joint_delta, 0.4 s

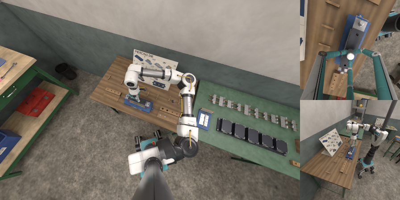R joints 103 26 -85 96 -83 97 118, 495 4 130, -1 1 -100, -68 73 1, 18, tips 0 -14 199, 14 9 199, -13 8 200. Torso joints 262. Base. Camera 137 -20 940, 36 -10 -93, -26 -97 0

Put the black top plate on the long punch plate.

R499501500501500500500507t500496500i503502500m497502501 B500500500
